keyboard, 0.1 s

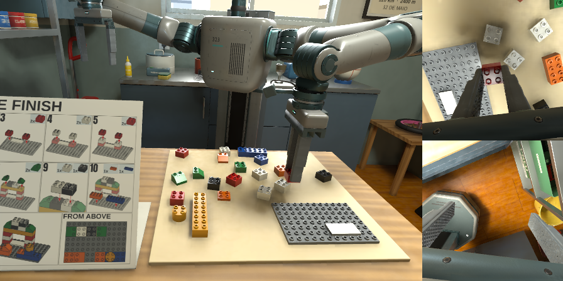R -402 128 992, 0 100 0, -90 0 44, 128. L 215 312 558, 0 100 1, -2 -1 100, 30. Base. Camera 399, 2 39 92, 100 -5 0

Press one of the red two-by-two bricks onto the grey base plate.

L> d19 f3 s15 x12
